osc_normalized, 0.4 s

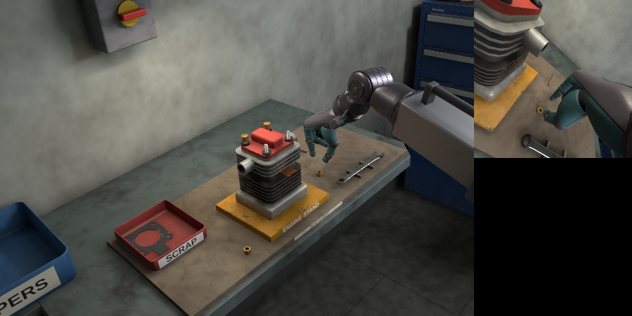R 782 67 72, 3 1 -100, 97 24 3, 7, tips 14 29 122, 15 66 123, 6 36 86, -9 32 78, -18 32 70. Base. Camera 30 644 658, 77 -37 -52, -49 -86 -11

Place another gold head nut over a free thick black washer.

[-0.002, -0.005, -0.090, 0.000, 0.000, 0.000, 0.84, 0.000, 0.000, 0.000, 0.000, 0.000, 0.000, 0.000, 0.000, 0.000, 0.000, 0.000, 0.000, 0.000, 0.000, 0.000, 0.000, 0.000, 0.000]
